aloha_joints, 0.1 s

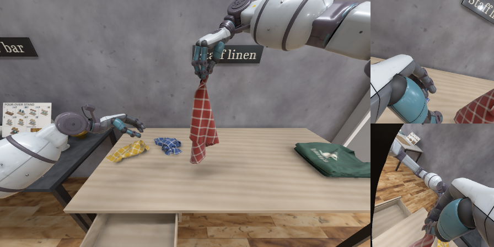R joints 141 30 -100 65 -23 92 107, 726 -76 1411, -7 17 -98, -42 89 18, 0, tips 22 51 153, 30 64 155, 8 63 154. L joints 59 59 -25 111 85 -52 53, 724 227 1148, 2 -82 -57, -100 -3 1, 41, tips 21 -27 153, 30 -89 154, 6 -88 154. Torso joints 483. Base. Head 0 29. Camera 205 0 1474, 88 0 -48, 0 -100 0
[1.032, 1.029, -0.431, 1.934, 1.491, -0.901, 0.921, 0.34, 0.021, -0.027, 0.153, 0.030, -0.089, 0.154, 0.006, -0.088, 0.154, 2.456, 0.529, -1.747, 1.131, -0.404, 1.610, 1.864, 0.00, 0.022, 0.051, 0.153, 0.030, 0.064, 0.155, 0.008, 0.063, 0.154, 0.483, 0.000, 0.000, 0.000, -0.001, 0.500]

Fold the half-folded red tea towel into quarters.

[1.032, 1.030, -0.430, 1.935, 1.492, -0.900, 0.921, 0.34, 0.021, -0.027, 0.153, 0.030, -0.089, 0.154, 0.006, -0.088, 0.155, 2.466, 0.483, -1.775, 1.090, -0.364, 1.695, 1.773, 0.00, 0.026, 0.090, 0.133, 0.028, 0.037, 0.141, 0.007, 0.050, 0.147, 0.483, 0.000, 0.000, 0.000, -0.001, 0.500]
